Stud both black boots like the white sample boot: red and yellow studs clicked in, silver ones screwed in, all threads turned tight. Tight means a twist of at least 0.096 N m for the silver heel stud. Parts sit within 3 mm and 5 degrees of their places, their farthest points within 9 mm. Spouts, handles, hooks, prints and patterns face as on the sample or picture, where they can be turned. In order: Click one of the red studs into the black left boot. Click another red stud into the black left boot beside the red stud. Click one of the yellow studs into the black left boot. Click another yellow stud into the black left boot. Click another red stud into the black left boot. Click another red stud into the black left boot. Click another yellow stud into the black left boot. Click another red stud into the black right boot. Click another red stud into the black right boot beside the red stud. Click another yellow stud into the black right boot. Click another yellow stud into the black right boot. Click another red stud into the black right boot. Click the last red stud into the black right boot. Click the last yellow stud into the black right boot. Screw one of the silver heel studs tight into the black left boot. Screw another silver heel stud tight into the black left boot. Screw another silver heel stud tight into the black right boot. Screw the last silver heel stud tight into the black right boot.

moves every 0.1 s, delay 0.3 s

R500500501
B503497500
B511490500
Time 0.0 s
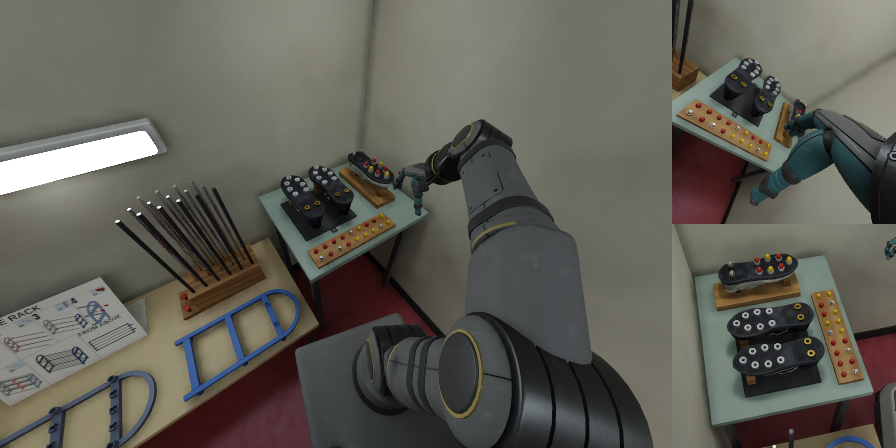C548 R543592353500600500468500595081t513490603i518589604m503590605e533549254

B523479500
B534469499
B542462499
B546459499
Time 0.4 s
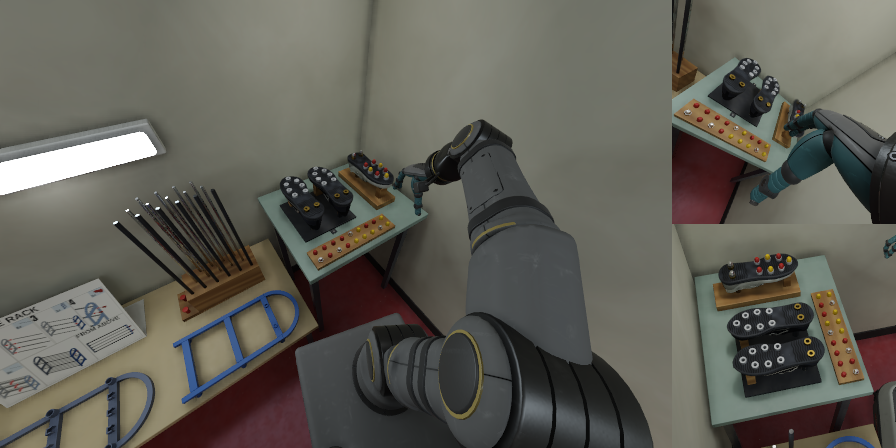C548 R543591353500600500468500595081t513490603i518589604m503590605e533549256

B546458500
B543460500
B538465500
B529474499
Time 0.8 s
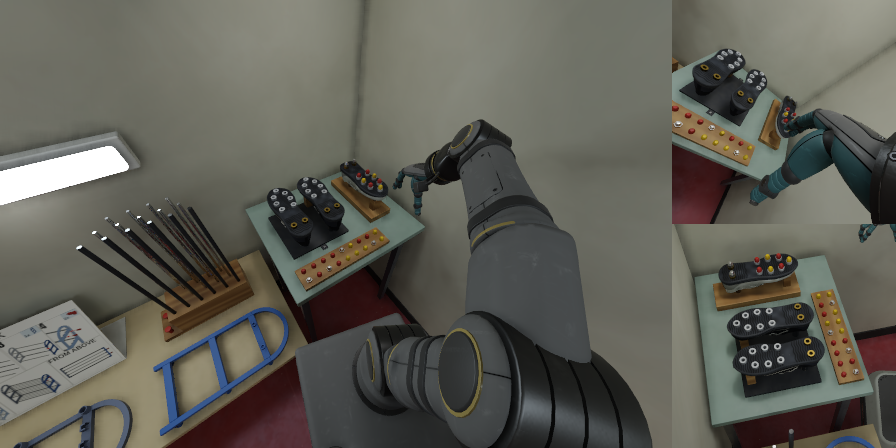C548 R543592353500600500468500595081t513490603i518589604m503590605e533549254

B518484499
hold
hold
hold
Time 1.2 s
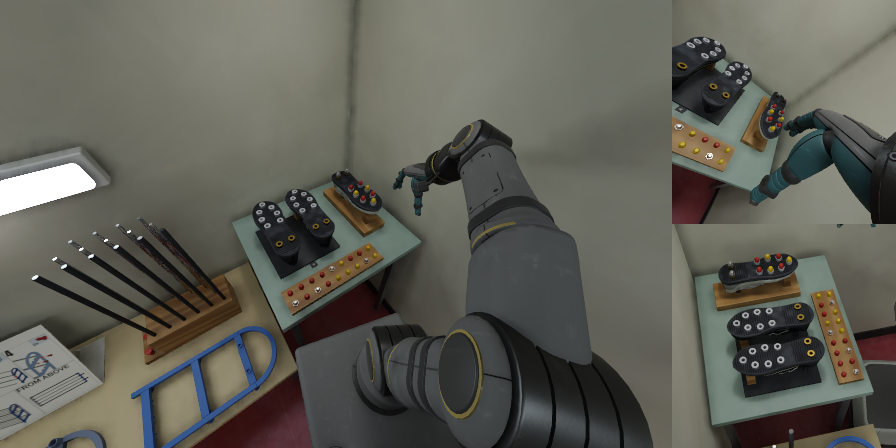C548 R543592353500600500468500595081t513490603i518589604m503590605e532549252

hold
hold
hold
hold
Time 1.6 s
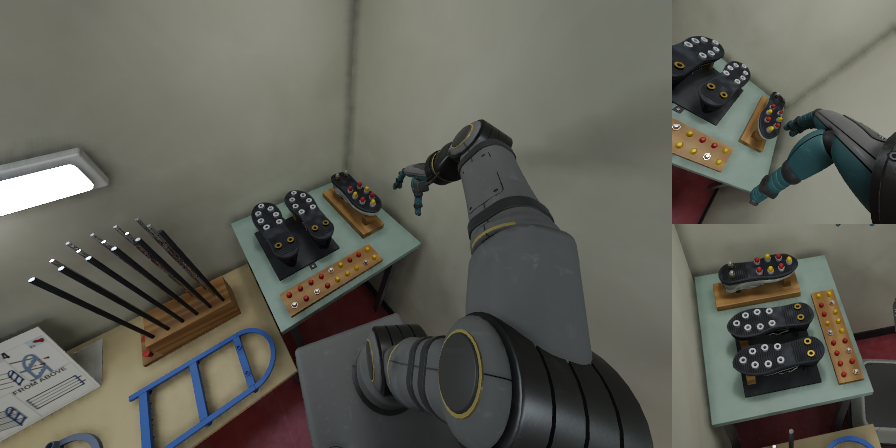C548 R543592353500600500468500595081t513490603i518589604m503590605e533549254

hold
hold
Ri501500500m501500500
Ri502500500
Rm502500500
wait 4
R490504503500499500500t500504501i500493501m500496500
R479510505500498500500t500509501i500487501m500490500
R471526507500496500500t500511501i500486501m500488500
R469541508500494500500t500513500i500489500m500488500
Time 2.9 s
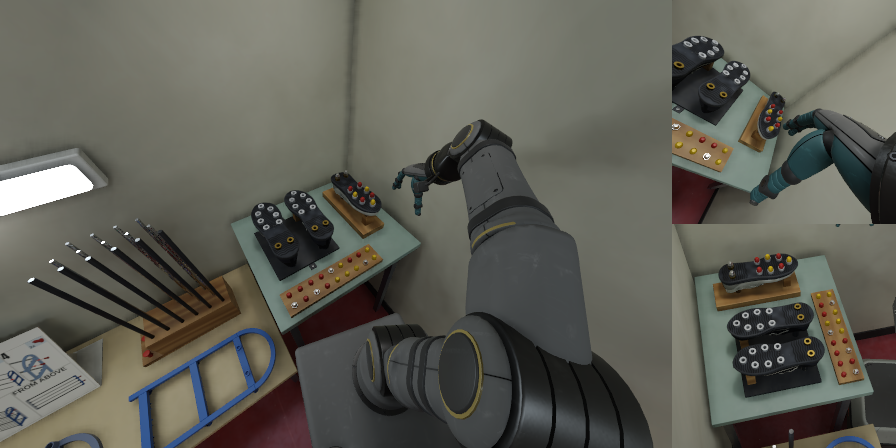C548 R543592353500600500468500595081t513490603i520589604m505590605e533549254

R472554507500493500500t500511500i500489500m500488500
R474559506500492500500t500511500i500489500m500488500
R476561506500492500500t500513500i500489500m500488500
R476562506500492500500t500512500i500495500m500488500
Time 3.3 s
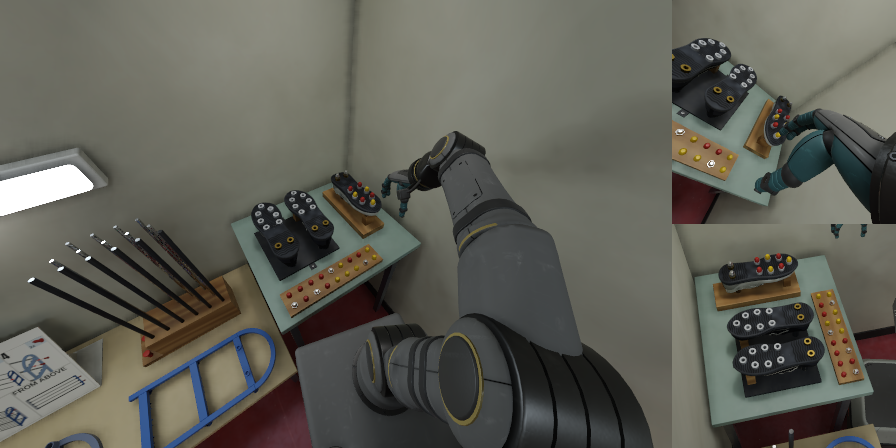C548 R534601355500600500463500593059t513503605i520573606m505576605e533548256

R476562506500492500500t500509500i500494500m500495500
R477562505500492500500t500503500m500495500
R477562505500492501500t500499500i500499500m500499500
R477562505500493500500t501512497i500493498m500492498
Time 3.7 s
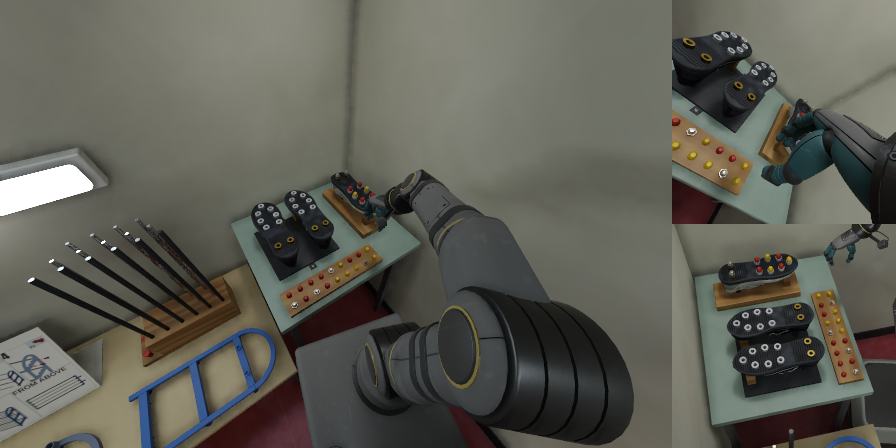C548 R526620357500600500455500589035t513515605i520562606m505563605e534547261

R478561506500493500500t500502500i500499500m500499500
R481559505501493499500t501510498i500494499m500495499
R487551504501494500500t499496501i500502501m500502501
R493541503501496500500i500502500
